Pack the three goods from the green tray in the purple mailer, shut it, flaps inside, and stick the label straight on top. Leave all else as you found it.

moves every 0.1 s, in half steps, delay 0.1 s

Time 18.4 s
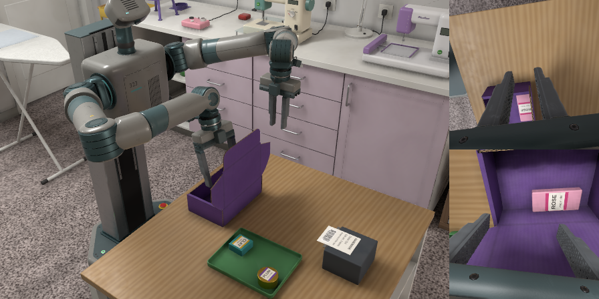C532 R491711548517597482577498563101e415648509 L541692597499600500580501441032e548644679

R390432419503548502496
R389434421503548502500e388474482
R392434420503546502496
R403436418503548502500
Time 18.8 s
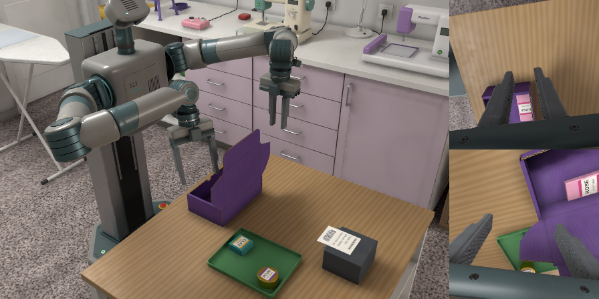C532 R474700535512597480591497541093e396644504 L541692597499600500580501441032e548644679

R422440414505550503495
R460450412505550503500
R499462409503552502496
R545478412503550502500
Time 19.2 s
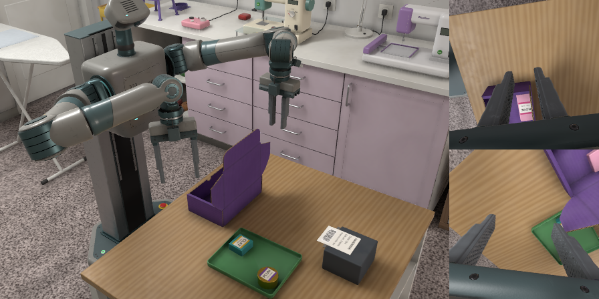C532 R462691521506598481599497515085e382642503 L540692596500600500580501441032e547644679

R579494415502550501495e578490512
R602518428502550501500
R607538441502550501496
R606566462501550498500
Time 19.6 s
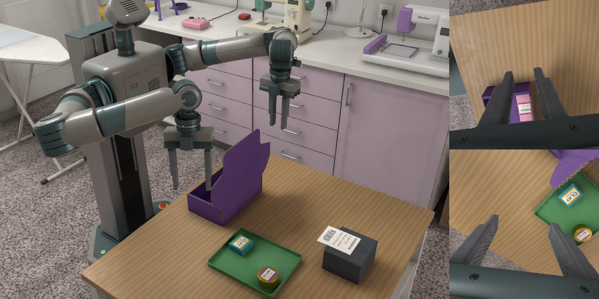C532 R474691507499599483599499486076e390641504 L541692596500600500580501441032e547644679

R600588479501550498496
R593606493501548498500
R588616504501546498496
R582618510501546498500
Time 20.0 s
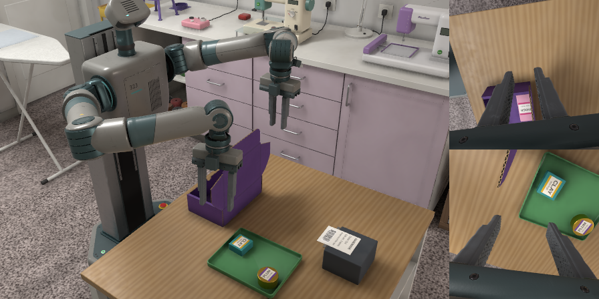C532 R490705503494599486591500459068e407645507 L541692596500600500580501441032e547644679

R578614512501542498500
R564598511501536498500
R550578511500528500500
R531548508
